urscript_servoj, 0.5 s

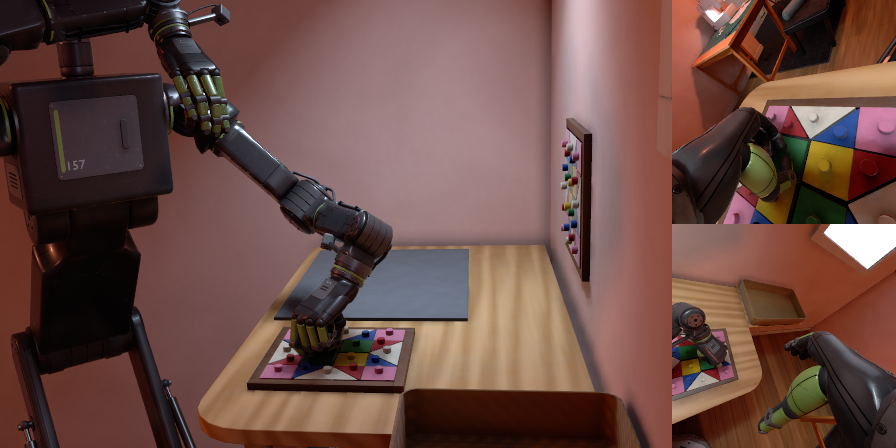R joints 118 6 -81 97 -99 99 -90, 420 76 1197, 0 0 -100, 100 0 0, 96, tips 15 -12 123, 21 106 124, 4 106 125, -13 107 122, -28 104 102. L joints 40 29 -32 67 77 -85 -77, 509 201 798, 0 0 -100, 2 100 0, 3, tips 18 -32 107, 19 -56 109, 6 -45 63, -10 -42 56, -22 -42 51. Torso joints 440. Base. Camera 1556 -438 1311, -81 54 -23, 56 83 -6
servoj([2.0533, 0.0991, -1.4204, 1.6877, -1.7192, 1.7215, -1.5771]) # right
rq_move(0) # right
set_thumb([0.015, -0.012, 0.123]) # right
set_index([0.021, 0.106, 0.124]) # right
set_middle([0.004, 0.106, 0.125]) # right
set_ring([-0.013, 0.107, 0.122]) # right
set_little([-0.028, 0.104, 0.102]) # right
servoj([0.7009, 0.5015, -0.5634, 1.1717, 1.3415, -1.4826, -1.3510]) # left
rq_move(246) # left
set_thumb([0.018, -0.032, 0.107]) # left
set_index([0.019, -0.056, 0.109]) # left
set_middle([0.006, -0.045, 0.063]) # left
set_ring([-0.010, -0.042, 0.056]) # left
set_little([-0.022, -0.042, 0.051]) # left
set_torso([0.440])
set_base([0.000, 0.000, 0.0000])

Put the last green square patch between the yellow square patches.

servoj([0.6963, 0.4962, -0.5655, 1.1603, 1.3377, -1.4727, -1.3616]) # left
rq_move(255) # left
set_thumb([0.016, -0.034, 0.105]) # left
set_index([0.020, -0.049, 0.105]) # left
set_ring([-0.011, -0.043, 0.055]) # left
set_little([-0.021, -0.042, 0.051]) # left
set_base([0.000, 0.000, 0.0001])
